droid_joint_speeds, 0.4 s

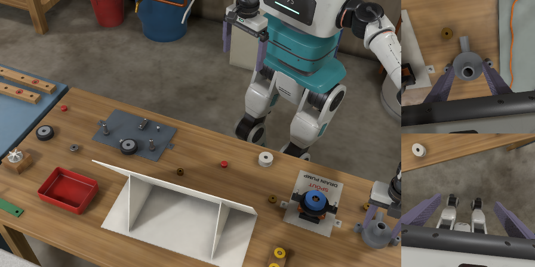R joints 113 12 -86 96 -67 96 -94, 373 7 1093, 0 0 -100, 0 -100 0, 128. L joints 70 62 -57 44 73 -94 1, 480 630 899, 0 0 -100, -37 93 0, 67. Torso joints 366. Base. Camera 1294 717 2002, -48 -47 -74, -70 71 1

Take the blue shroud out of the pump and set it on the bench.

[0.00, 0.00, 0.00, 0.00, 0.00, 0.00, 0.00, 0.00, 0.03, 0.01, 0.00, 0.01, -0.01, -0.03, -0.06, 0.42, 0.000, 0.000, 0.000, 0.000]
